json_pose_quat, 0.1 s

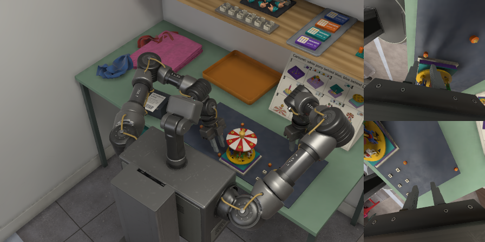R 555 -196 158, 0 0 -100, 90 -43 0, 31. L 440 99 66, -5 -37 -93, 99 -13 0, 30. Base. Camera -653 -635 1566, 53 46 -71, 61 -79 -5
{"right": {"position": [0.555, -0.196, 0.158], "rotation": [0.001, -0.845, -0.535, 0.001], "gripper": 0.031}, "left": {"position": [0.440, 0.099, 0.066], "rotation": [0.127, 0.737, 0.649, -0.143], "gripper": 0.030}, "base": [0.000, 0.000, 0.000]}

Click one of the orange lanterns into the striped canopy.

{"right": {"rotation": [0.002, -0.845, -0.535, 0.001]}, "left": {"position": [0.439, 0.099, 0.055], "rotation": [0.127, 0.736, 0.649, -0.142]}}
